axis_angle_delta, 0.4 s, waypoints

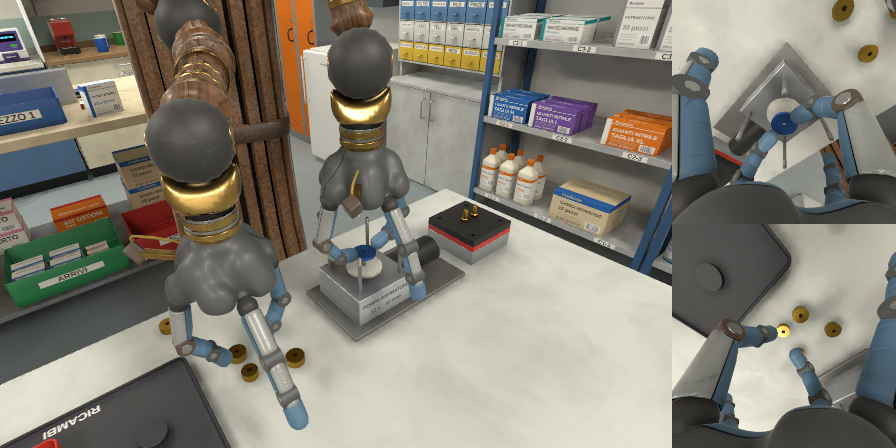R 642 33 61, 0 0 -100, -40 92 0, 32, tips 0 -26 178, 145 0 158, 0 25 178, -145 0 158. L 535 231 97, 0 0 -100, 40 -92 0, 31, tips 0 25 163, 116 0 177, 0 -25 163, -115 0 177. Camera 1040 97 472, -84 15 -52, 21 98 -5

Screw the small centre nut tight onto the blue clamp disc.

right position: 0.1 0.1 -1.0; gripper: 3.2; thumb: 0.0 0.0 0.0; index: 0.1 0.0 -0.1; middle: 0.0 0.1 0.1; ring: -0.1 0.0 -0.1
left position: 0.1 0.0 -0.3; gripper: 1.7; thumb: 0.0 -0.5 -0.3; index: 0.0 0.0 0.0; middle: 0.0 0.8 -0.4; ring: 0.0 0.0 0.0
